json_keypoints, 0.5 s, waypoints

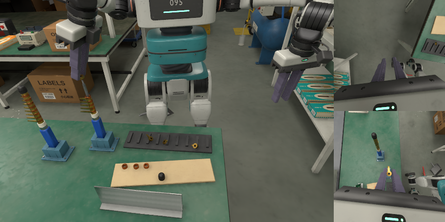R 465 -307 311, -12 -38 -92, -96 30 0, 18. L 457 324 177, -10 -3 -99, 21 -98 0, 26. Base. Camera 1028 -31 590, -79 -3 -62, 1 100 -6
{"right": {"points": [479.1, -261.6, 420.6, 483.3, -312.9, 310.6, 446.6, -301.6, 310.6]}, "left": {"points": [469.1, 326.7, 296.5, 461.5, 301.2, 177.3, 451.9, 346.1, 177.1]}, "base": [0.0, 0.0, 0.000]}

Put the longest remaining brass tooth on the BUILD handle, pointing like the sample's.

{"right": {"points": [478.1, -261.6, 393.3, 481.4, -312.7, 283.2, 446.6, -301.9, 283.2]}, "base": [-0.1, 0.0, 0.000]}
